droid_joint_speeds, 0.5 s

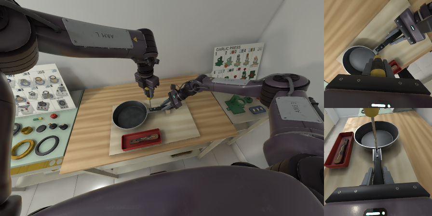R joints 82 46 -110 81 -29 37 -133, 543 -104 71, -1 77 -64, 100 1 0, 28. L joints 123 -5 -130 74 -55 42 -55, 543 -25 210, 1 0 -100, -72 -69 0, 29. Torso joints 730. Base. Camera 128 -16 632, 59 -11 -80, -19 -98 0

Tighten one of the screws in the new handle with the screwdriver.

[0.00, 0.00, 0.00, 0.00, 0.00, 0.00, 0.00, 1.00, 0.01, 0.01, -0.01, 0.01, 0.03, 0.01, -1.96, 1.00, -0.002, 0.000, 0.000, 0.000]
